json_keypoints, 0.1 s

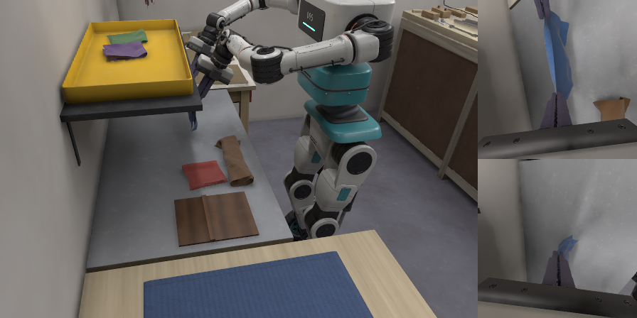R 522 -286 154, 49 30 -82, -86 2 -51, 3. L 523 -85 155, 51 -7 -86, -86 1 -51, 2. Base. Camera 657 1172 756, -19 -80 -56, -97 22 1
{"right": {"points": [462.4, -321.4, 252.0, 531.7, -285.8, 160.0, 511.8, -285.3, 148.1]}, "left": {"points": [462.1, -76.7, 258.0, 513.6, -84.6, 149.3, 532.9, -84.8, 160.8]}, "base": [0.0, 0.0, 0.000]}

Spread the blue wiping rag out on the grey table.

{"right": {"points": [463.0, -322.3, 251.2, 533.3, -286.0, 160.1, 511.1, -285.5, 146.9]}, "left": {"points": [462.5, -76.8, 257.5, 515.2, -84.7, 149.5, 532.4, -84.9, 159.7]}}
